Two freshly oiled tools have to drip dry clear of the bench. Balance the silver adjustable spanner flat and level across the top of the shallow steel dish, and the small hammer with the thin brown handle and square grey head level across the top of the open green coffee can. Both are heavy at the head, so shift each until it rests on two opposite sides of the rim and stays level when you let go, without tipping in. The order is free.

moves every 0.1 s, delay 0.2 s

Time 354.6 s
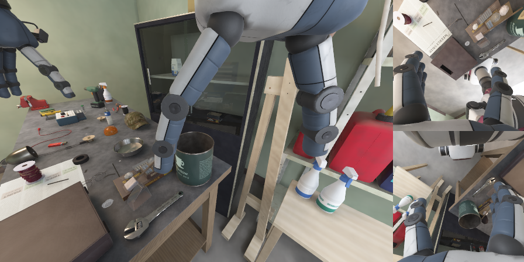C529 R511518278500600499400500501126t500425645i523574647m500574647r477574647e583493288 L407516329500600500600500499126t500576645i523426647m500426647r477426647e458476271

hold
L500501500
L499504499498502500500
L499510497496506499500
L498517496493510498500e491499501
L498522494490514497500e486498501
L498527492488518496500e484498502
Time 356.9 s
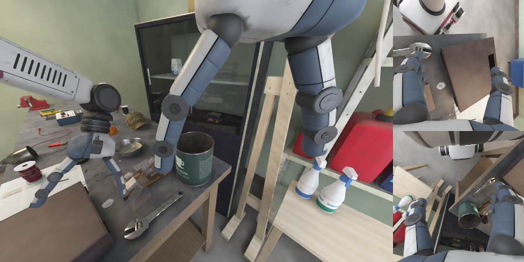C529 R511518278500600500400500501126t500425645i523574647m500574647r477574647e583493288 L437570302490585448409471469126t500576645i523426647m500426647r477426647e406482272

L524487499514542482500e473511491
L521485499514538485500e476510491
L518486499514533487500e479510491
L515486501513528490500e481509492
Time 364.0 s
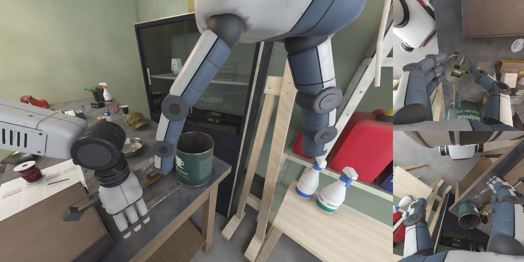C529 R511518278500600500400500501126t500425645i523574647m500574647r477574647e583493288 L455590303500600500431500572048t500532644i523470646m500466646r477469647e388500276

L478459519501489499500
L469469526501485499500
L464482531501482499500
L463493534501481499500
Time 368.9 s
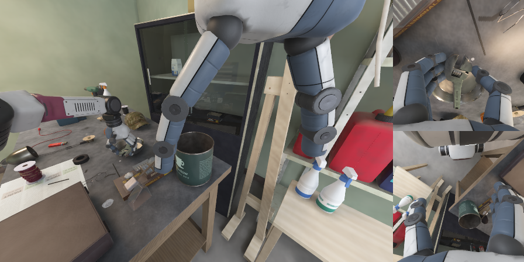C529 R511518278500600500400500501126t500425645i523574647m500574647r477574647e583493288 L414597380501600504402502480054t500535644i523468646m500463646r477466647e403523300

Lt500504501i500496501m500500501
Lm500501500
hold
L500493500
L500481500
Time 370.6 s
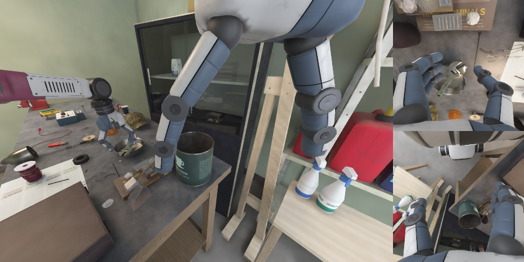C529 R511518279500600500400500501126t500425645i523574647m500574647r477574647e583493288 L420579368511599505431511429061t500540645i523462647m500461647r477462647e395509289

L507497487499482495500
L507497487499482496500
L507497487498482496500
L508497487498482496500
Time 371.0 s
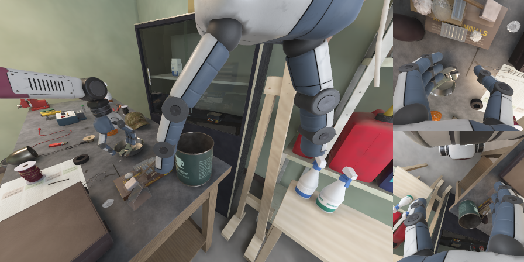C529 R511518279500600499400500501126t500425645i523574647m500574647r477574647e583493288 L423578363515599506450513414061t500540645i523462647m500461647r477462647e392505284

L507497486499482496500
L507496486499482496500
L507496486499482496500
L508497487498482496500e495493488
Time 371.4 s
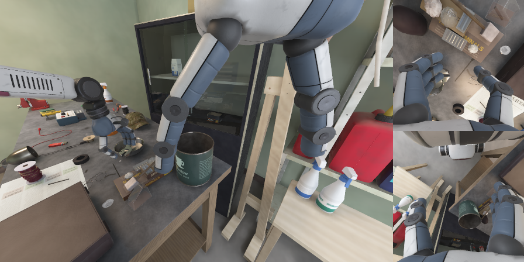C529 R511518279500600499400500501126t500425645i523574647m500574647r477574647e583493288 L426577357519598509476513404061t500540645i523462647m500461647r477462647e390500278

L508497487498482496500
L507498487499482496500
L507496486499482496500
L507496486499481496500
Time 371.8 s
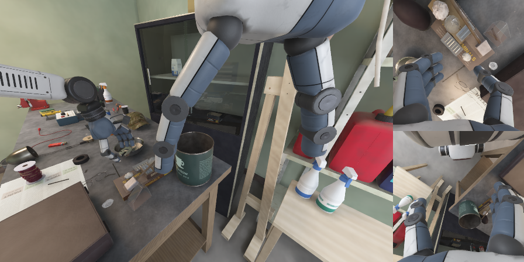C529 R511518278500600499400500501126t500425645i523574647m500574647r477574647e583493288 L430575351522597513504512401061t500540645i523462647m500461647r477462647e388496272

L507497487498481496500
L508497487498482496500
L508497487499482496500
L507498486499482496500e502489487
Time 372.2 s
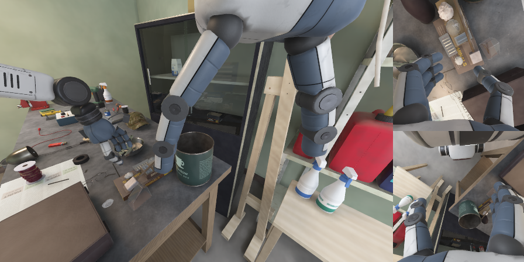C529 R511518278500600499400500501126t500425645i523574647m500574647r477574647e583493288 L433573344523596518536508407061t500540645i523462647m500461647r477462647e389490266

L507507486499483496500
L507521488499484496500
L506531491499487497500
L503535495499493499500
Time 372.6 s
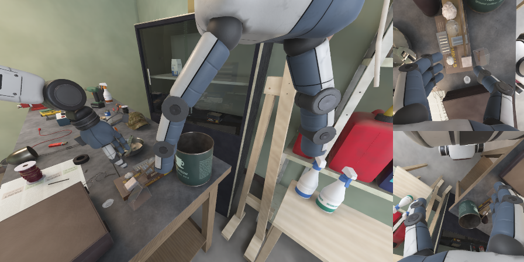C528 R511518279500600500400500501126t500425645i523574647m500574647r477574647e583493288 L436576340524595522557505418061t500540645i523462647m500461647r477462647e391486263

L501531498
L500524499500499500500
L500515499
L500507500
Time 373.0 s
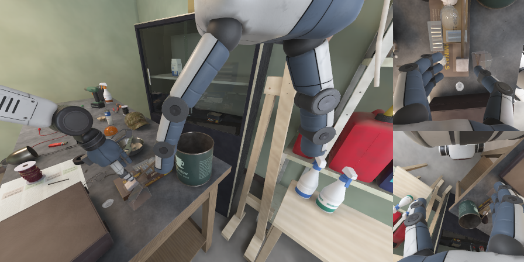C529 R511518279500600500400500501126t500425645i523574647m500574647r477574647e583493288 L437589338523594523564503424061t500540645i523462647m500461647r477462647e394487268

hold
hold
hold
L500500500t500495500i500505500m500508500r500505500
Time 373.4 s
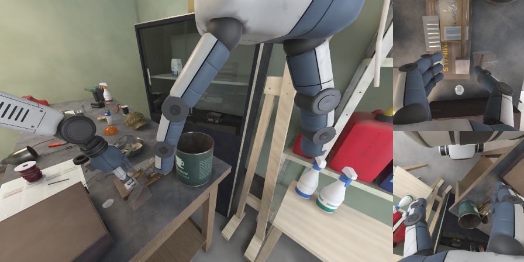C529 R511518279500600500400500501126t500425645i523574647m500574647r477574647e583493288 L437592338523594524565503424061t500540645i523462647m500461647r477462647e395487269

L501501499m500510500
L502503499t500495500i500505500m500505500r500505500
L503504499t500495500i500505500m500505500r500505500
L503505499500500499500t500494500i500505500r500505500
L503505499t500496499i500502500r500502500
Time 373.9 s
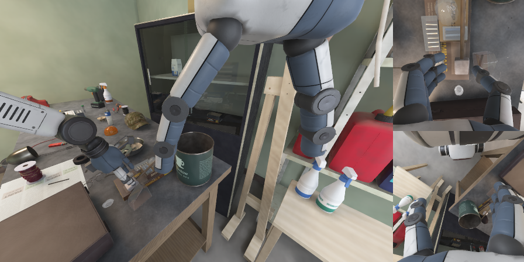C529 R511518279500600500400500501126t500425645i523574647m500574647r477574647e583493288 L438593337523594524565503424047t500534645i523468647m500469647r477468647e396487270

L503505499t500486496i500507498m500508498r500507498e500503503
L503505499t500495498i500503499m500503499r500503499e501502503
L502505500t500501500i500501500m500499500r500501500e501502503
L501505501t500505502e502502504
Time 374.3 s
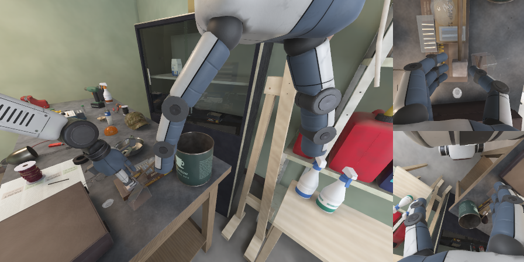C529 R511518278500600499400500501126t500425645i523574647m500574647r477574647e583493288 L439595337524594524565503424033t500526643i523473646m500475646r477473646e396488271

L501505501e502502505
L501505501e502502505
L501506501e503502505
L501506501e503502504
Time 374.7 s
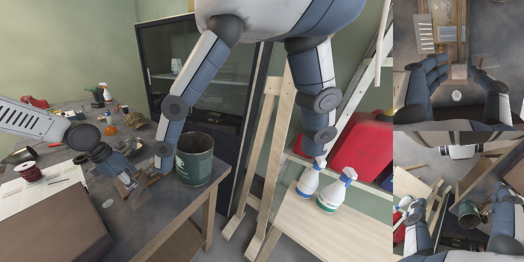C528 R511518279500600500400500501126t500425645i523574647m500574647r477574647e583493288 L440598338524594524565503424041t500530645i523472646m500472646r477472646e397489273

L501503502e501501502
Le501500501
hold
hold
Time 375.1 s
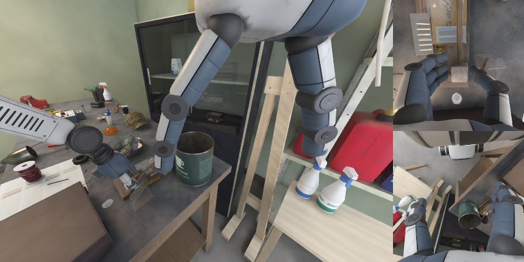C529 R511518278500600500400500501126t500425645i523574647m500574647r477574647e583493288 L440599338524594524565503424041t500531645i523472646m500472646r477472646e397489274

Lt500495500i500504500m500503500r500504500
Lt500488500i500512500m500511500r500512500
Lt500488500m500511500
Lt500498499i500499500m500499500r500499500
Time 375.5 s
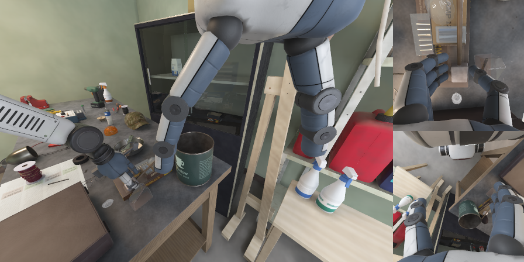C529 R511518278500600499400500501126t500425645i523574647m500574647r477574647e583493288 L440599338524594524565503424034t500527645i523476647m500475646r477475647e398489274

Lt500491495i500500498m500503498r500501498
Lt500481491i500504497m500508496r500507496
Lt500478490i500509497m500512496r500511496
L500496500t500481492m500513496
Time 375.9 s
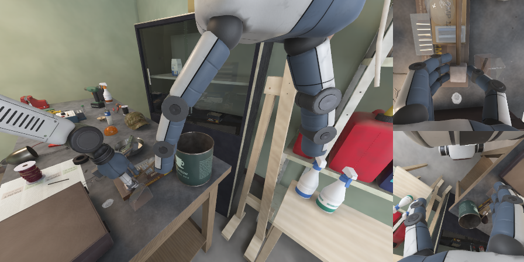C529 R511518278500600499400500501126t500425645i523574647m500574647r477574647e583493288 L440599338524594524565503424029t500521643i523482645m500475646r477477646e398489274

L500492500t500480493i500506499m500518495r500515496
L500484500
L500477500
L500474500t500480492e494494486
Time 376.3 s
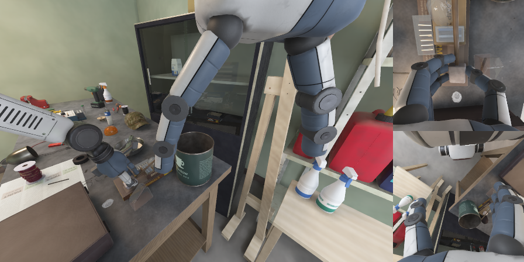C529 R511518278500600499400500501126t500425645i523574647m500574647r477574647e583493288 L440594338524594524565503424028t500521644i523485644m500475647r477477646e397488272

L500478500e494496488
L500487500e497498493
Le499499498
hold
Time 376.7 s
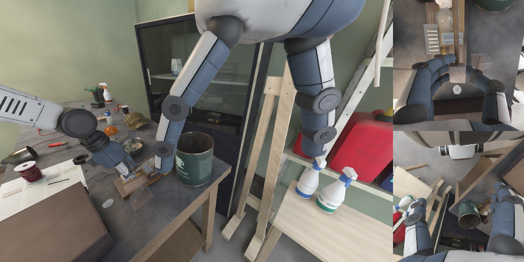C528 R511518278500600499400500501126t500425645i523574647m500574647r477574647e583493288 L440587338524594524565503424028t500521644i523486644m500475647r477477646e395486267

hold
L500487499
L500473500
L502458500
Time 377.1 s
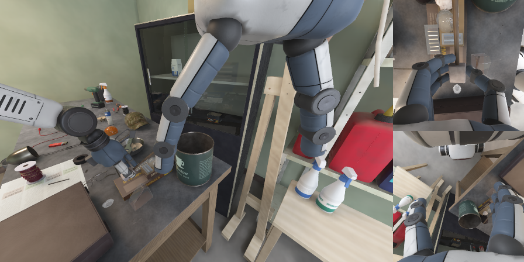C529 R511518279500600499400500501126t500425645i523574647m500574647r477574647e583493288 L440585338524594523565503424028t500521644i523486644m500475647r477477646e395485266

L505451501500500501500e497493483
L513450504499501503500e505492491
L523455507497502504500
L537465511495502506500
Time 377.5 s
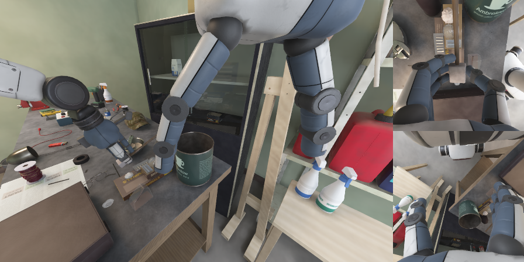C528 R511518279500600499400500501126t500425645i523574647m500574647r477574647e583493288 L443566338522595523564504423028t500521644i523486644m500475647r477477646e395481260

L547478513495503508500
L552489515494503509500
L552496516494503509500e556502533
L552500516494504509500e555509533
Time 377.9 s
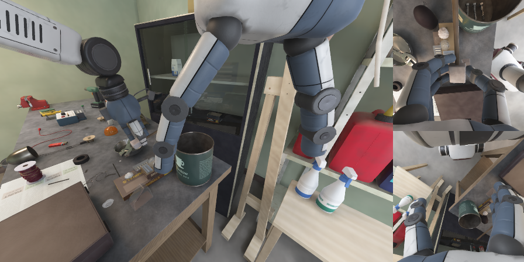C529 R511518279500600500400500501126t500425645i523574647m500574647r477574647e583493288 L461555343511598514561505421028t500521644i523486644m500475647r477477646e415476269

L550502514495504508500e554512529
L543507511496503507500e546514523
L532513508497502505500
L518517506
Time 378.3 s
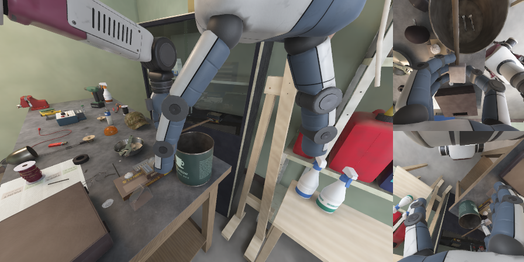C529 R511518278500600500400500501126t500425645i523574647m500574647r477574647e583493288 L483557349498600505555505417028t500521644i523486644m500475647r477477646e438481281

L508516503
L503508501
L501502500
hold
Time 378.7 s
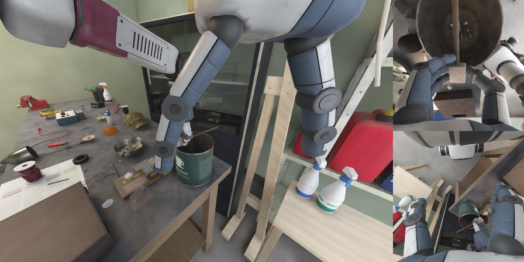C529 R511518278500600500400500501126t500425645i523574647m500574647r477574647e583493288 L487562350497600504555505417028t500521644i523486644m500475647r477477646e444485285

L499500500
Lt500480492i500504498m500518494
hold
L500500500
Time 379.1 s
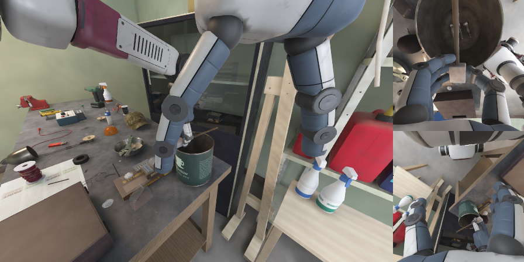C529 R511518278500600499400500501126t500425645i523574647m500574647r477574647e583493288 L487562350497600504555505417028t500521644i523486644m500475647r477477646e444485285

L500503500
L500505499
L500505499500499501500
L500505499
L501505500500500500500
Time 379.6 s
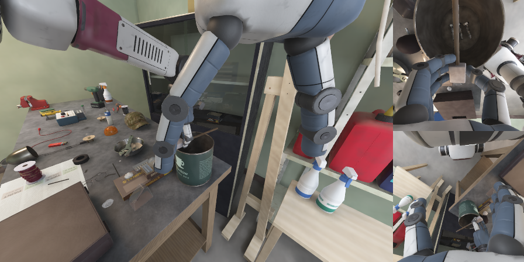C529 R511518278500600499400500501126t500425645i523574647m500574647r477574647e583493288 L487564350497600504556506417028t500521644i523486644m500475647r477478646e444485285

L500505500
L500505500
L500499500
L500499500
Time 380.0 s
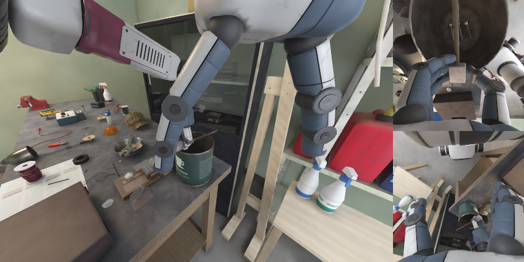C529 R511518278500600500400500501126t500425645i523574647m500574647r477574647e583493288 L487566350496600504555506417028t500521644i523486644m500475646r477478646e445486286

hold
hold
hold
hold
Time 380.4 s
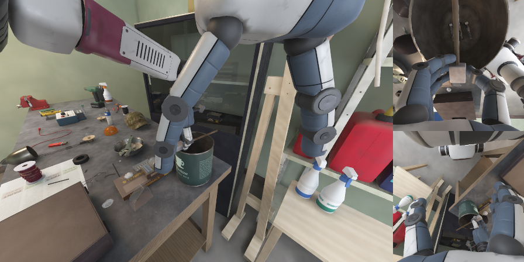C529 R511518278500600500400500501126t500425645i523574647m500574647r477574647e583493288 L487566350496600504556506417028t500521644i523486644m500475647r477478646e445486286

L500500500t500482494m500517494r500512497
Lt500492498i500502500m500508498r500506499
Lt500501500i500499500m500499500r500499500
Lt500501500i500498500m500498500r500498500
Lt500502500i500497500m500497500r500497500
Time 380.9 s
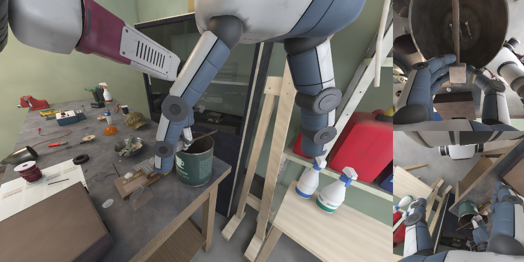C529 R511518278500600500400500501126t500425645i523574647m500574647r477574647e583493288 L487566350496600504556506417031t500523645i523486644m500474647r477476646e445486286

Lt500503500i500496500m500496500r500496500
Lt500509500i500488502m500493500r500493500
Li500487502m500496500r500495500
Li500489502r500496500
Lt500504500
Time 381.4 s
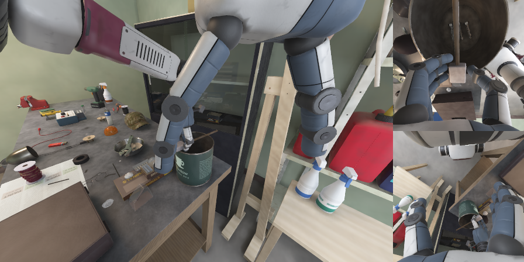C529 R511518278500600499400500501126t500425645i523574647m500574647r477574647e583493288 L487566350497600504556506417043t500529645i523476645m500468647r477470646e445485286

Lt500504501i500496501
L500492499
L500481499t500504501
L500470500t500502500
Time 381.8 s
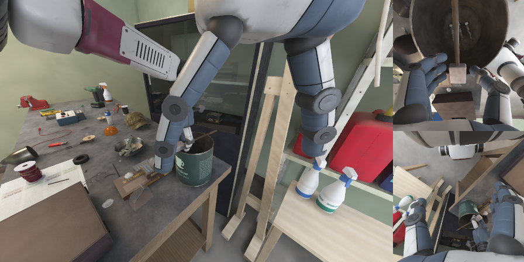C529 R511518278500600499400500501126t500425645i523574647m500574647r477574647e583493288 L487564350497600504556506417047t500533645i523469647m500468647r477469646e445485285

L500462500t500500499
L500462500t500499500
L500467500t500499500
L500474501
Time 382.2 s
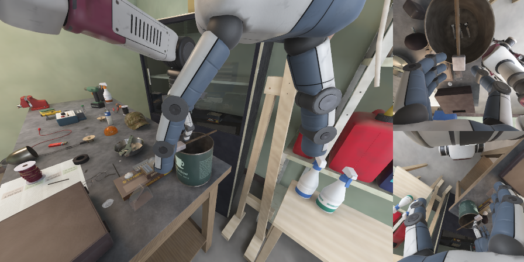C529 R511518278500600500400500501126t500425645i523574647m500574647r477574647e583493288 L487550350497600505556506417048t500534645i523469647m500468647r477469646e445482282

L500480500
L500489500
L500496500
hold
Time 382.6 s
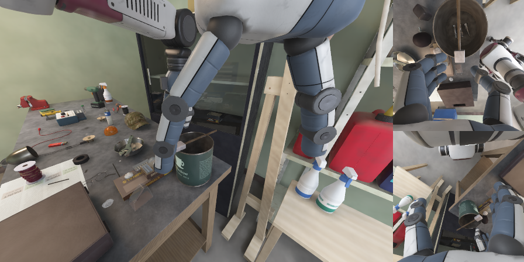C529 R511518278500600500400500501126t500425645i523574647m500574647r477574647e583493288 L487541350497600505556506417047t500533645i523469647m500468647r477469646e446481281

hold
hold
hold
hold
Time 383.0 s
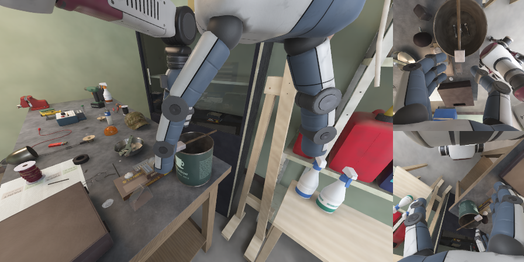C529 R511518278500600500400500501126t500425645i523574647m500574647r477574647e583493288 L487541350497600504556506417047t500533645i523469647m500468647r477469646e446481281

hold
hold
hold
hold
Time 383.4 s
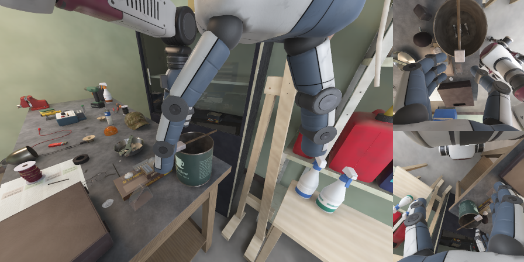C529 R511518278500600500400500501126t500425645i523574647m500574647r477574647e583493288 L487541350497600504556506417047t500533645i523469647m500468647r477469646e446481281

done
